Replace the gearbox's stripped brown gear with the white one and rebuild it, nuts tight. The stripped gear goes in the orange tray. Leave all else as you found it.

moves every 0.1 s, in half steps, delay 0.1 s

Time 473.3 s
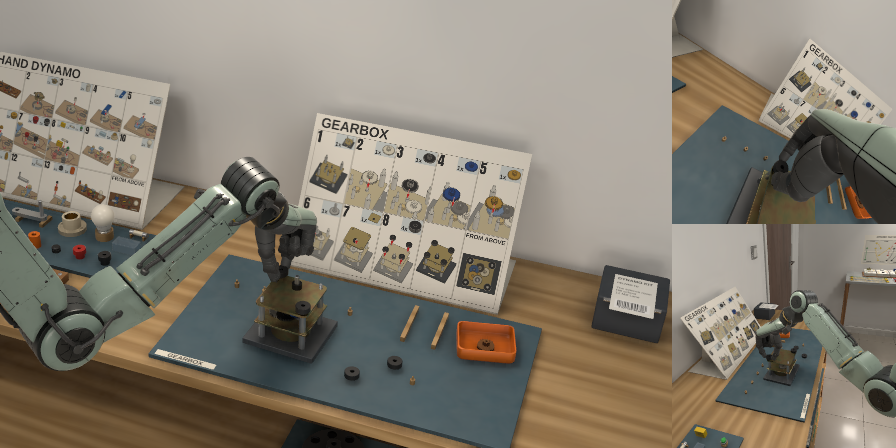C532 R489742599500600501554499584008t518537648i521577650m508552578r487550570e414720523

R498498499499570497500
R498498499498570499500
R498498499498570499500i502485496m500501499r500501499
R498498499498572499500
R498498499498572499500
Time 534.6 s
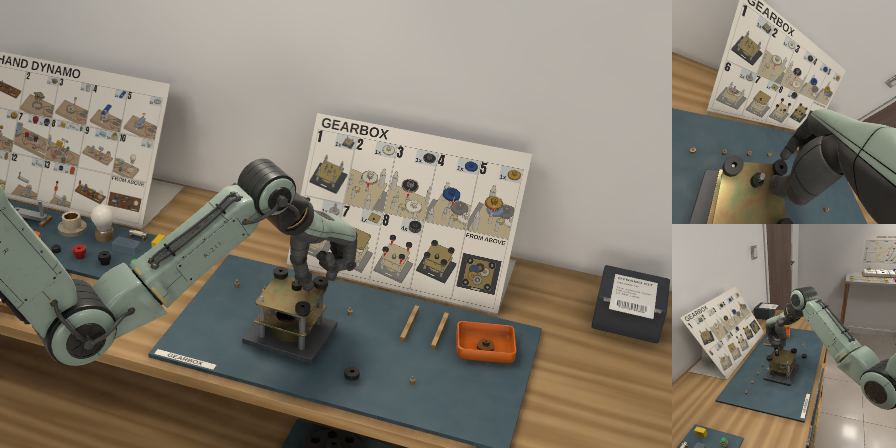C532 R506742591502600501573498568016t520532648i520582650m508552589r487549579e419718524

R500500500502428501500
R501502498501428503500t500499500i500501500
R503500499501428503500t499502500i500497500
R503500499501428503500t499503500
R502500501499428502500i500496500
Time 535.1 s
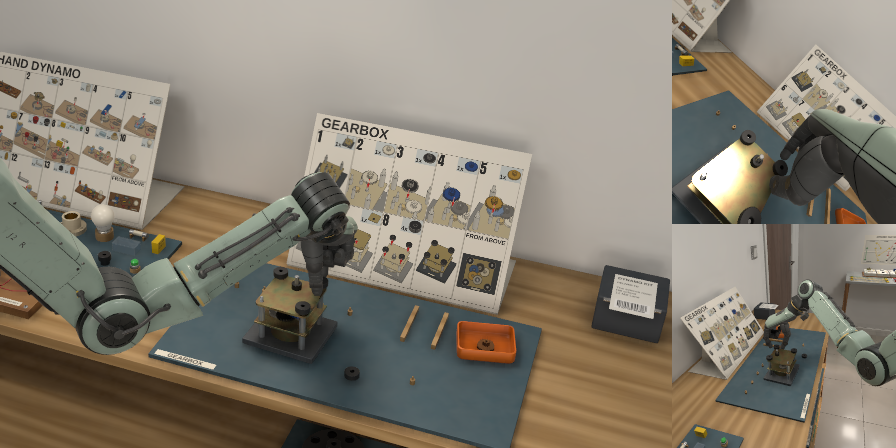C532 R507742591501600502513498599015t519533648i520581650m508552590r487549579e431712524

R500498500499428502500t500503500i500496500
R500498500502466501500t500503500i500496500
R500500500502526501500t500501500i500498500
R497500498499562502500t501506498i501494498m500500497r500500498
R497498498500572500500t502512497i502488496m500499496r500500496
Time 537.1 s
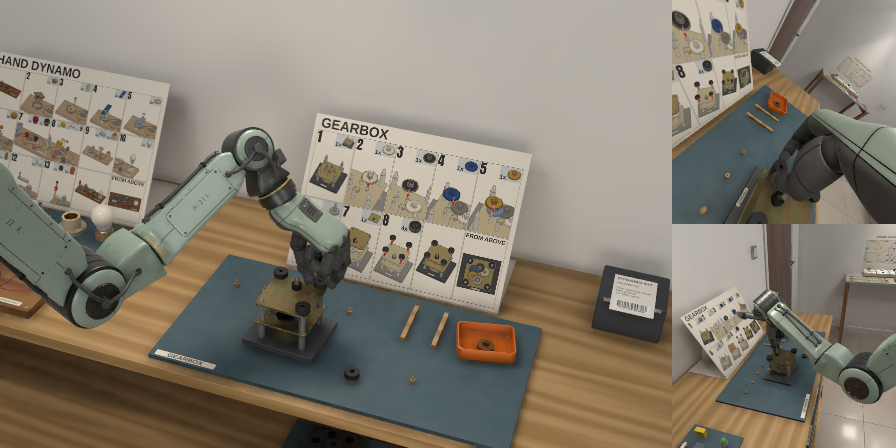C532 R506742591501600500591499459008t519538648i521577650m508554576r487551568e419713538

R499498502497572501500t500501500i500499500
R497498501498544499500t500499500i500501500
R498498499500486500500
R498496499500442500500t500499500i500500499
R498492496500428500500t500499500i500500499
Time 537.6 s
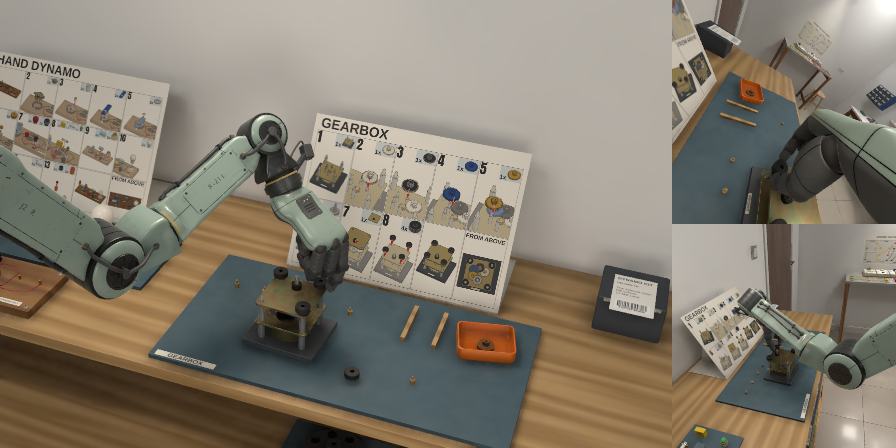C532 R506742592501600499577499437011t519536648i521579650m508554576r487551568e425706547

R499494497500426500500t500497500i500502500
R500498500500428500500t500498500
R500500500500428500500t500498500i500501500m500500501r500500501
R501500498503428499500t500498500m500499506r500498506
R501500498503428499500m500498509r500499506
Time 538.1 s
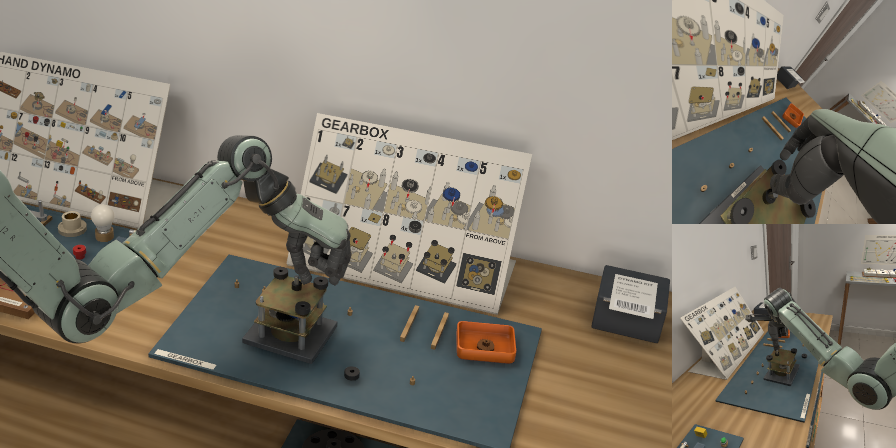C532 R506741591501600499600499502015t519533648i521581650m508554577r487551568e417716533

R501500498503430499500m500498509r500499507
R501502498502430501500m500498505r500499506
R501504498502430501500t501499500m500500503
R503504499502432501500m500501502r500499503
R503504499502430501500m500501502
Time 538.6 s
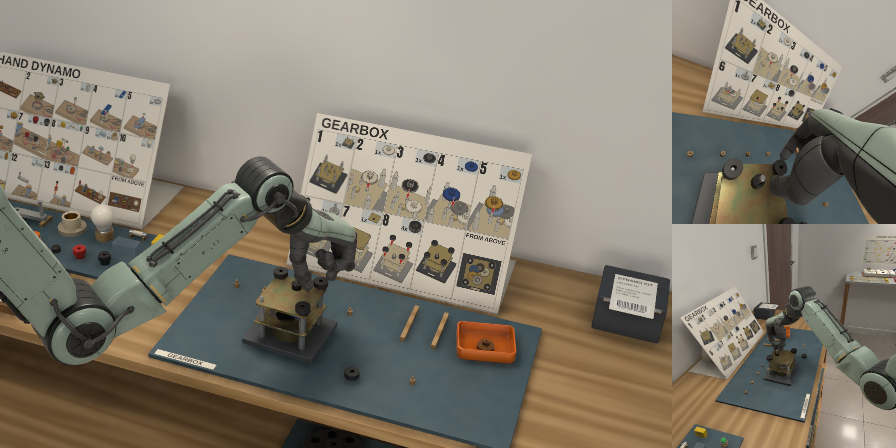C532 R506742591501600501577499564015t519532648i521581650m508551587r487549578e418718524

R503502499502428501500m500501502
R501502498502428501500
R503500499502428501500t500501500
R502498501502428501500t500504500i500497500
R502498501499428502500
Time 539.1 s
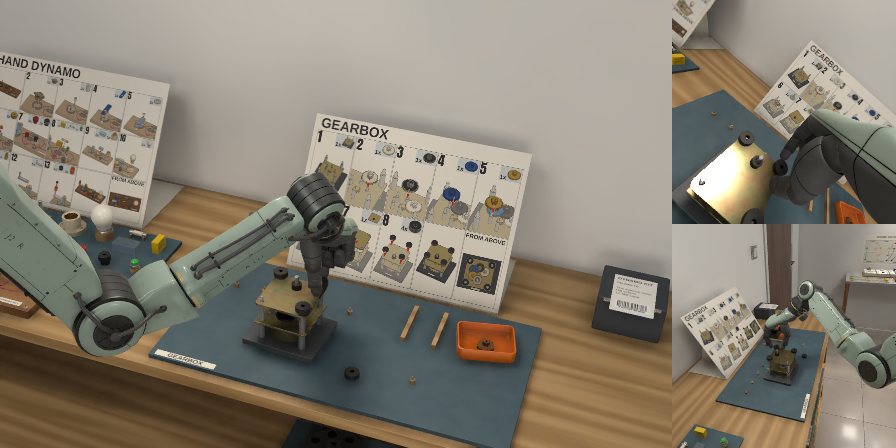C532 R507742591501600502518498598015t520532648i521581650m508552589r487548579e430713523

R501500498499428502500t500503500
R500498500501446503500t500503500i500497500
R500498500501502503500
R498498499500552500500t500499500i500499500
R497500498500570500500t500505499i500496499m500500499r500500499
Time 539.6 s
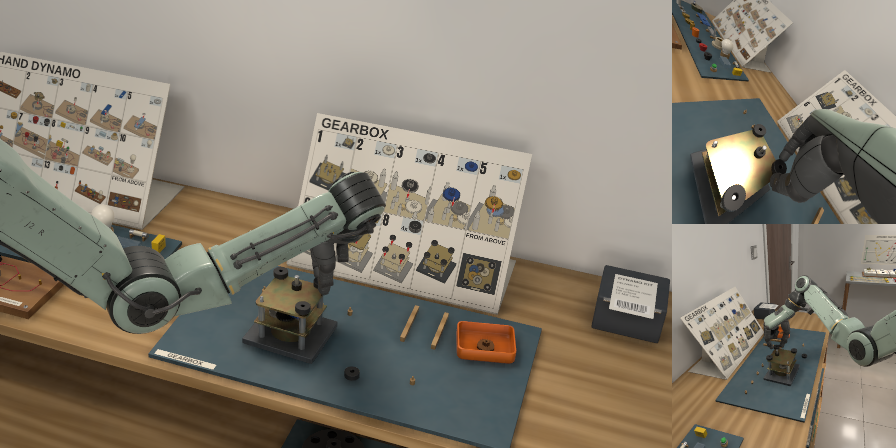C532 R507742591499600502487498599010t520535649i521578650m508552589r487548579e442705527

R497500501500572500500t501511497i501490497m500500496r500500496
R499500502500574500500t501514496i502486496
R500500500500574500500m500500496r500500496
R498500499498572499500t502513496m500500496r500500497
R498500499499572497500m500500496r500500497
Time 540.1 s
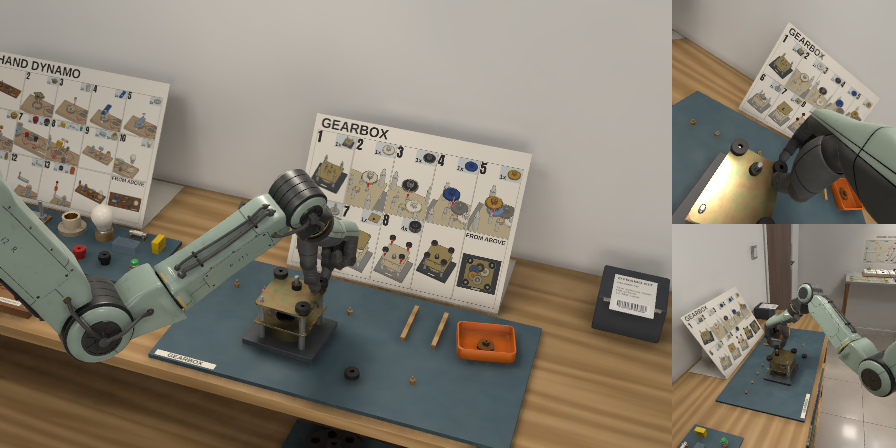C532 R507742591500600502554499584008t519537648i521577649m508553584r487548575e425716523

R499500502499570497500m500500496r500501497
R499500502498568499500i502487496m500500496r500501497
R500498500500570500500
R500498500500570500500m500501497r500501497
R499500502498570499500
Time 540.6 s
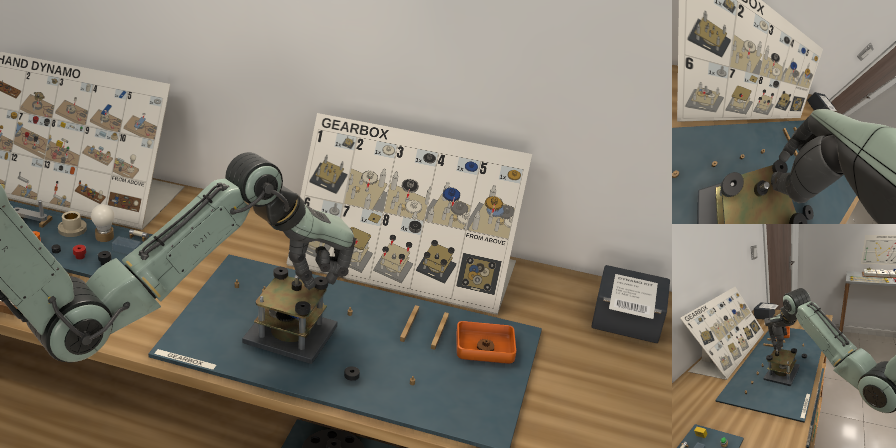C532 R506742591501600501595498532008t520537648i521577649m509553578r487549570e416718526

R497498501498570499500
R497498501499572502500t502513497m500501499r500502499
R499498502499572502500
R499498502497572501500
R500500500497572501500t501510498i501490498
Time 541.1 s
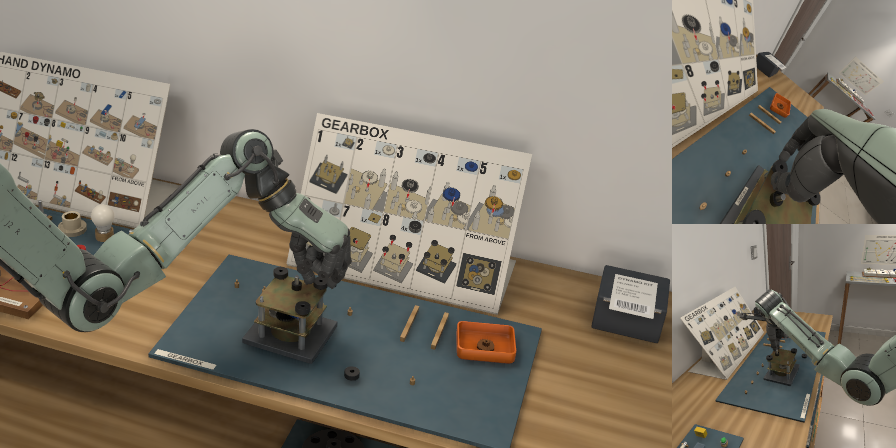C532 R506742591501600500593499464009t520537648i521577649m509554576r487552568e419714537

R500500500500572500500t500503499i500497499
R500498500500568500500t500500499i500501500r500499500
R498498499499540502500t500499500
R498498499499512502500i500501500
Rt500499500
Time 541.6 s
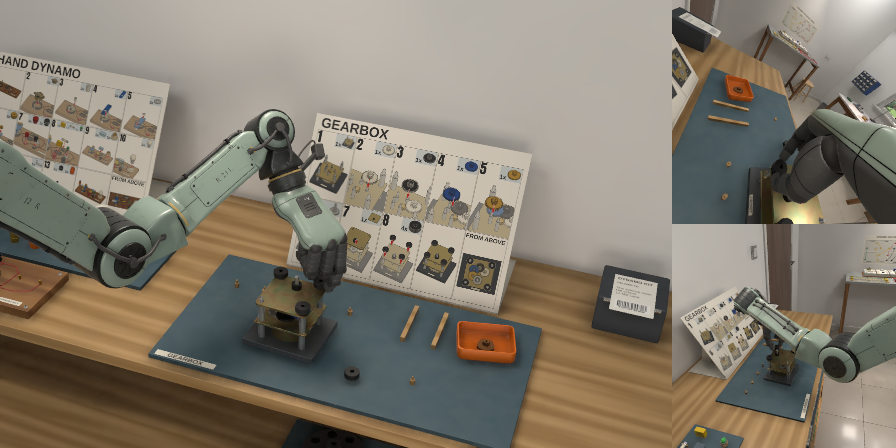C532 R506742591501600499562499422012t519536648i521579650m509554576r487551568e427703550

Ri500501500
R499500502500494500500
R501502503500468500500
R502500501500442500500
R499496497500430500500
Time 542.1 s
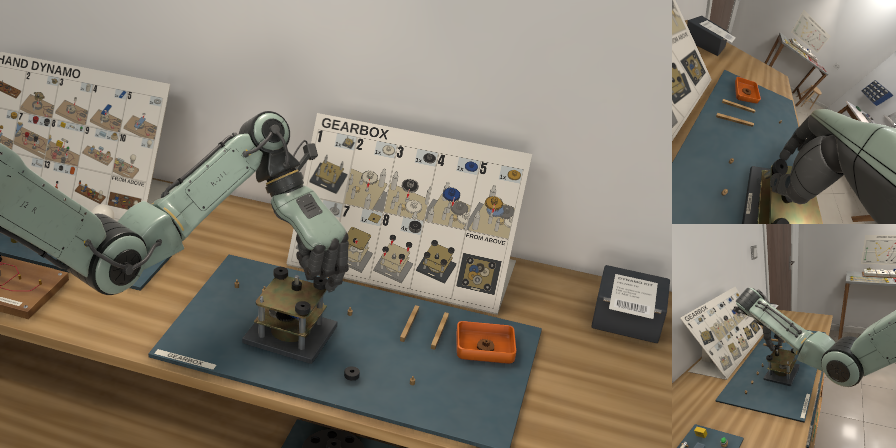C532 R506742592501600499574499433013t519535648i521580650m509554576r487551568e426705548

R497492498500428500500t500498500m500499502r500500502
R498496499501428498500m500499505r500499504
R501500498501428498500r500499504
R501502498500428500500t500499500m500499505r500499504
R501500498502428501500m500499504r500499504
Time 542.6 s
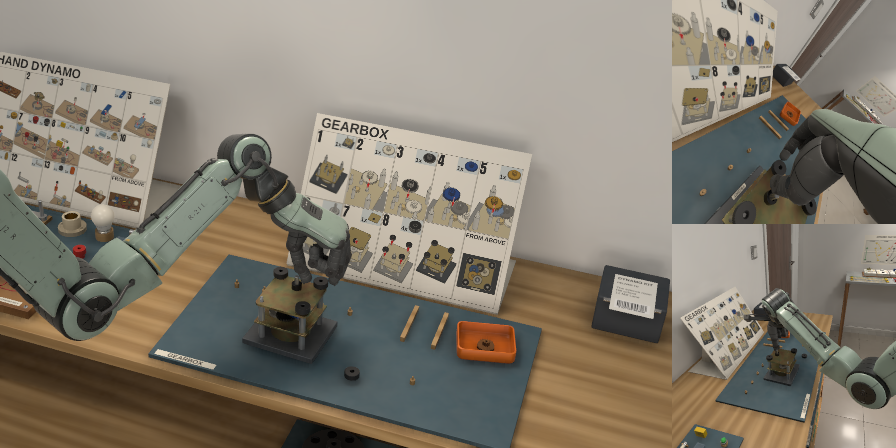C532 R506741591502600499600498497014t519533648i521580650m509553581r487550572e417715534

R499502497502430501500t500499500i499500500m500499504r500499505
R501502498503432499500m499499504r500499504
R501504498502432501500i499501500m499500503r500499504
R501504498502430501500t500499501m500500503
R502504501502430501500
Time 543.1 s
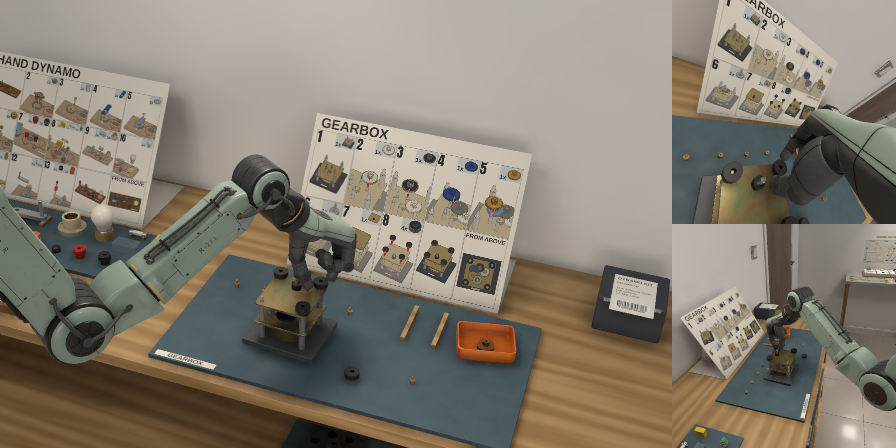C532 R506742591502600500580499560015t519532648i520581650m508552587r487548578e418718525

R502504501502430501500m500501502
R501502498501428503500
R503500499501428503500t501502500
R502500501501428503500t500506500i500496500m500500501
R500500500501428503500t500506500
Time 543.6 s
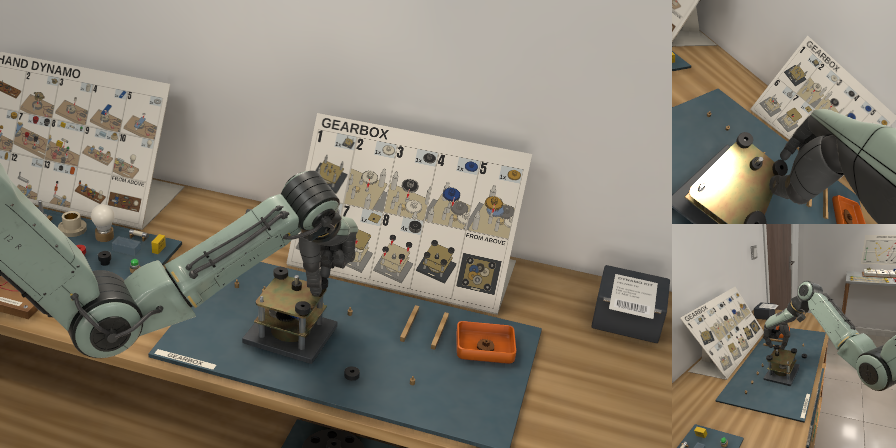C532 R507743591501600501524499597015t519532649i520581650m508552589r487548579e429714523

R501500498501428503500i500496500
R502498501501430503500t500502499i500499500
R502498501501478503500t501507498i501494499m500500499r500500499
R500500500499536502500t501512496i502489497m500499496r500500497
R496500500499566502500t501516496i502486496r500500496
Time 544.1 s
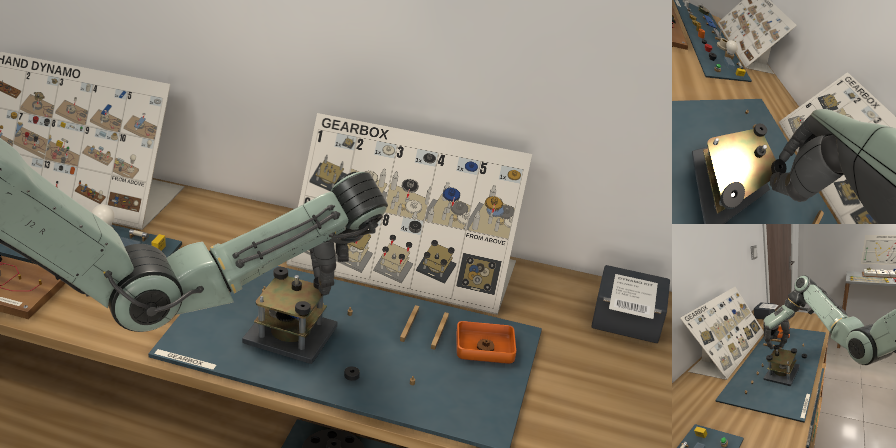C532 R507743591500600502482498598009t520536649i521577650m508552589r487548579e442704527

R496500500500574500500m500500496r500500496
R497500501500574500500t503515496m500500496r500500497
R497500501500574500500t504515496m500500496r500500497
R497500501500574500500t505515496m500500496r500501497
R496500502498572499500
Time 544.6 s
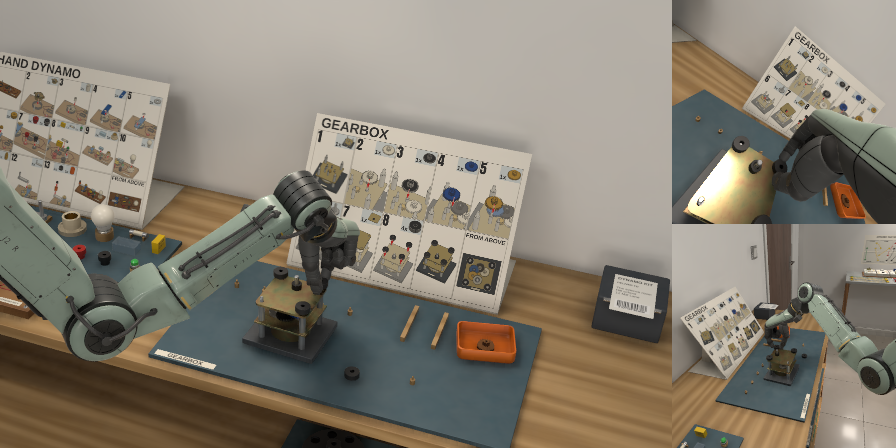C532 R507743591500600502549498587007t518538648i521577650m508552582r487548573e427715523

R496500502498572499500m500500496r500501497
R496500502499572497500
R496500502499570497500m500501497r500501497
R498498503500570500500
R498500503500570500500
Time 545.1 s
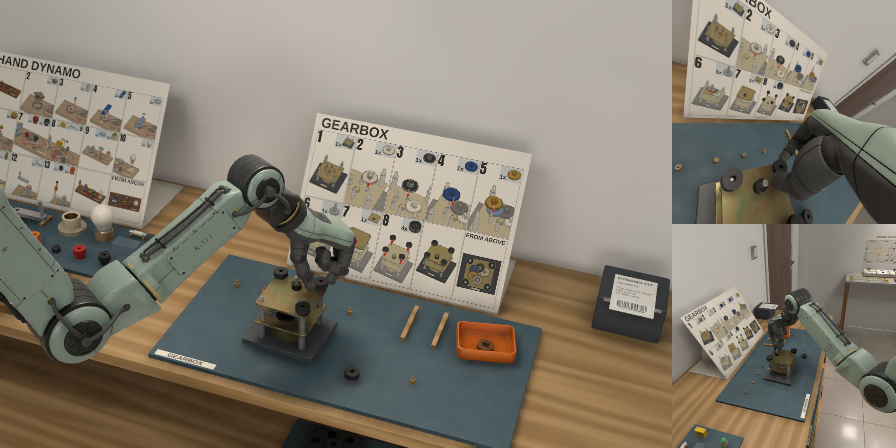C532 R506743591502600501593498538008t518538648i521577650m508552577r487550568e417719525

R498500503498572499500i502486496m500501499r500502499
R498498503498574499500
R498500503498574499500
R501500503499574502500
R501498503499574502500t504514496i502487496
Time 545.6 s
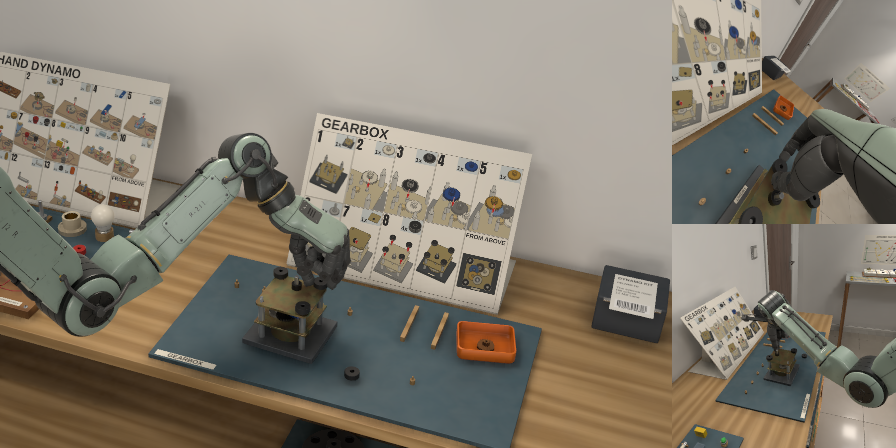C532 R506743591502600500595498470008t519538648i521577650m508554576r487552567e418715536

R500498504498574499500t502507498i501494498
R501498503498572499500t499500500i500500501
R499498502497534501500t500499500i500501500
R499496502497476501500
R498494499500440500500t501499500i500500499
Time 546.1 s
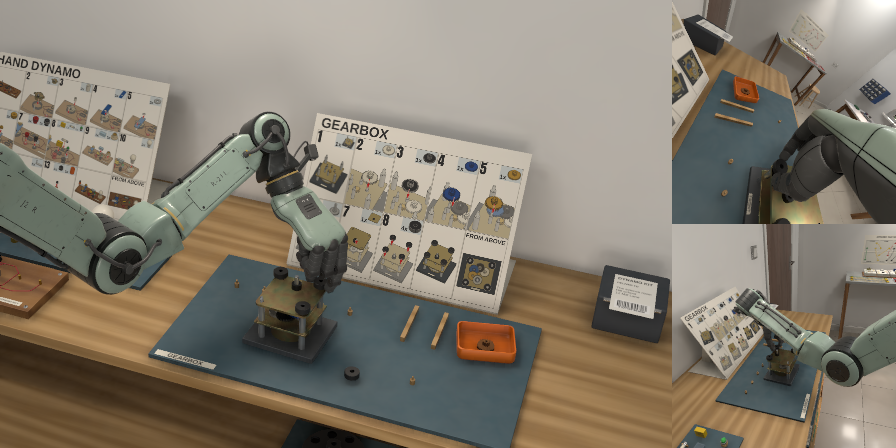C532 R506743592501600499572498430011t518537649i520579650m508554576r487552567e426705548

R498492496502428501500t500498500i500501500
R499494497500426500500t500497500i500502500
R501498498501428498500
R500500500500428500500t501497500m500499505r500498504
R501500498500428500500i500499500m500499507r500498506
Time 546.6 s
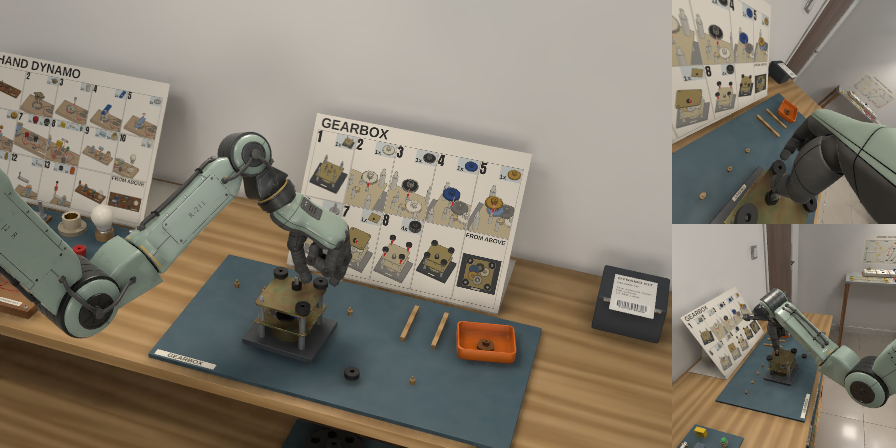C532 R506741591502600499600498491015t518533649i520581650m508554576r487552567e418715535

R501500498503430499500i500499500m500500507r500499506
R501502498502432501500m500500503r500499506
R501504498502432501500m500500503r500499506
R502506501502430501500r500499505
R501506498502432501500m499500503r500499503
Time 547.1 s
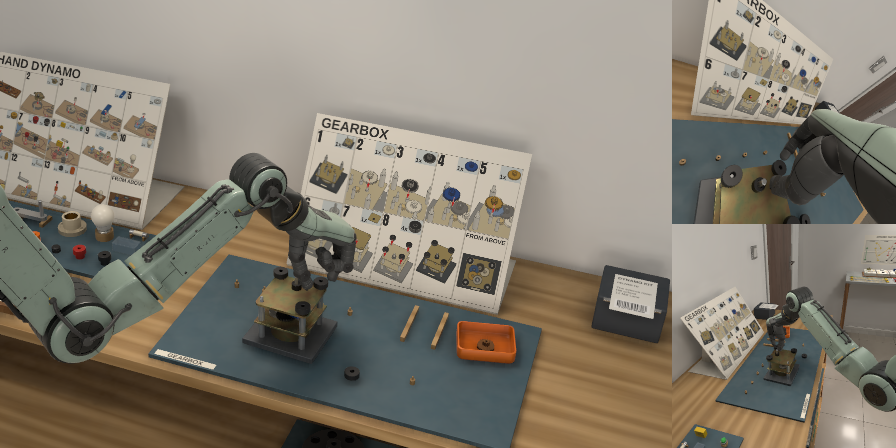C532 R506742591502600500583498555015t519532649i520581650m508552584r487549578e417718525

R501504498502432501500m499500503
R501502498501430503500
R503502499501430503500m500500503
R503500499501428503500t500502500i500498500
R502500501501428503500t500505500i500495500
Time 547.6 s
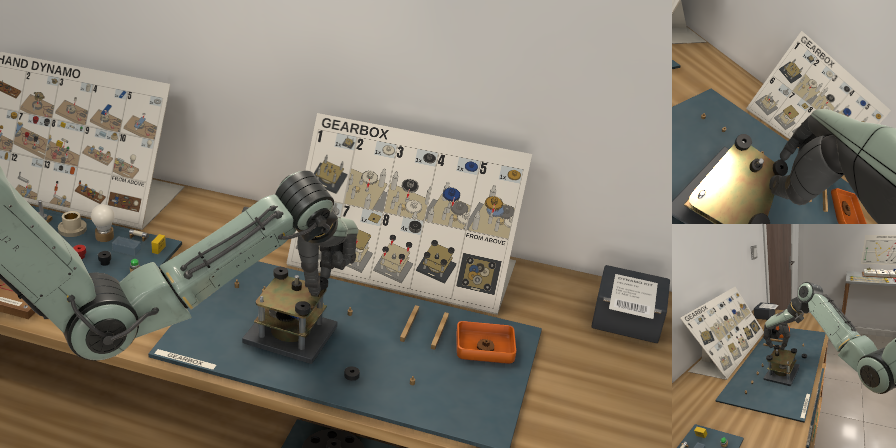C532 R507743591501600501530498595015t519532649i521581650m508552588r487548580e427715523

R502500501501428503500
R500500500499428502500t500501500i500499500
R500498500500452500500t501505498i501495498m500500499r500500499
R500498500500508500500t501511497i502489497m500500496r500500496
R498498499499554502500t501514496i502486496
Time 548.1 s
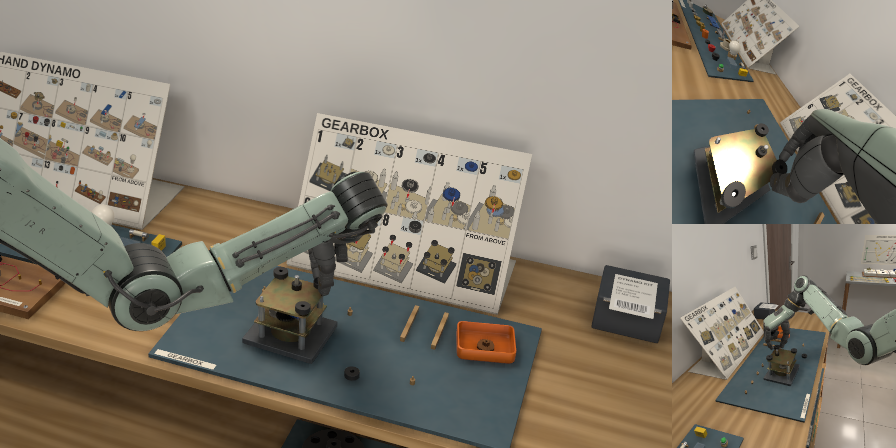C532 R507743591500600502477498597010t520536648i521577650m508552589r487548579e443704527

R497498498500570500500m500500496r500500496
R498498499500572500500t502514496m500500496r500500497
R498498499500574500500i502486496m500500496r500500497
R498498499500574500500t503513497m500500496r500501497
R497498501501572498500m500500496r500501497
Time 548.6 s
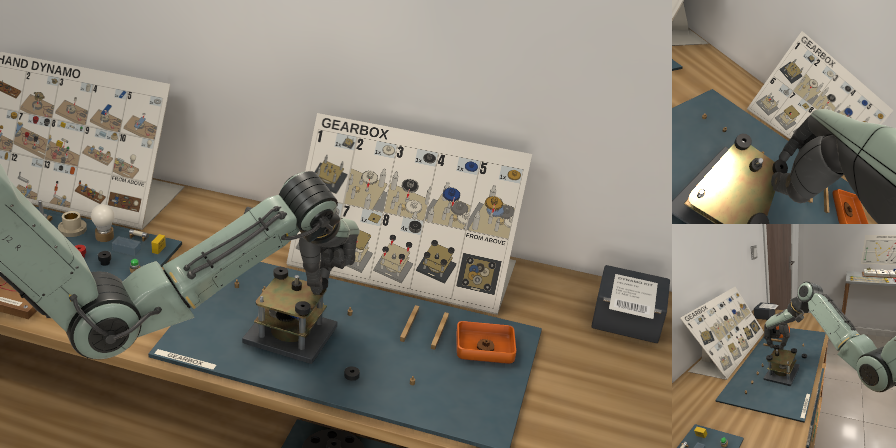C532 R507743591500600501542499591008t519537648i521576650m508552582r487548573e428714523

R497498501499572497500
R497498501498572499500m500500497r500501497
R497498501498570499500
R499498502498570499500m500501498
R497498501498570499500r499502499
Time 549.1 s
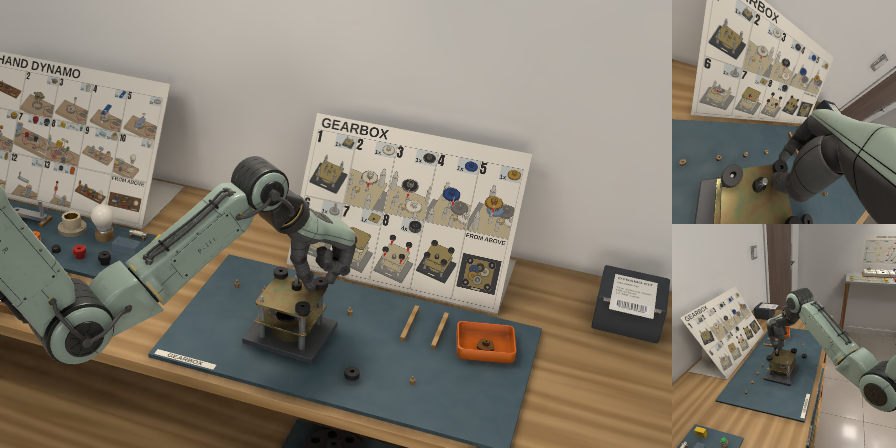C532 R506743591501600501590499544008t519537648i521577650m508553577r487550569e417718525

R497498501498570499500
R499498502498572499500
R499498502498574499500
R499498502498574499500
R499498502497574501500
